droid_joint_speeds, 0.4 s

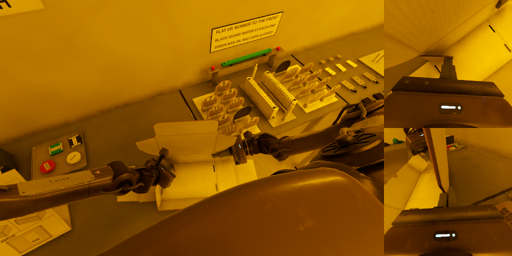R joints 24 64 -93 71 27 53 -128, 373 -282 71, 39 87 -30, 91 -41 -1, 2. L joints 67 15 -123 90 -15 -26 -98, 407 -89 60, 28 -47 -84, -91 -42 -7, 0. Torso joints 888. Base. Camera 117 -37 787, 48 -26 -84, -47 -88 0

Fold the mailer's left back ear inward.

[0.00, 0.01, 0.00, 0.00, 0.00, 0.00, 0.00, 1.00, 0.30, 0.32, -0.07, 0.09, -0.25, 0.71, -0.04, 0.64, -0.002, 0.000, 0.000, 0.000]
